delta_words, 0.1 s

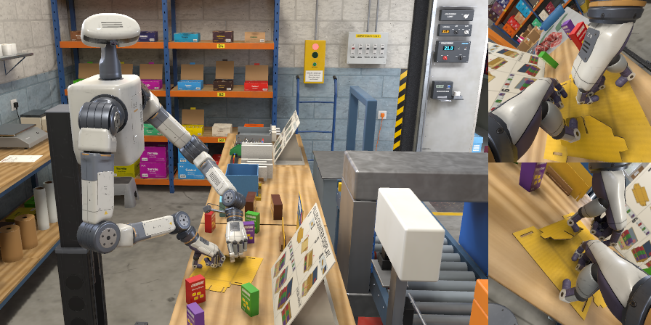R -125 891 1584, 1 100 1, 100 -1 9, 27, tips 16 18 107, 16 76 108, 6 44 74, -10 40 66, -21 39 60. L -40 857 1594, 1 99 -10, -8 10 99, 33, tips 16 -14 108, 15 -80 110, 6 -44 74, -10 -40 66, -22 -39 60. Base. Camera 890, 0 29 96, 100 -1 0

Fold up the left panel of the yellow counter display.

R left 2 down 10 near 2 tipaway 0 open 7t502495500i499506502m500500500r500500500l500500500 L left 1 down 14 near 7 tipaway 0t500500500i500500500m500500500r500500500l500500500 B500500500
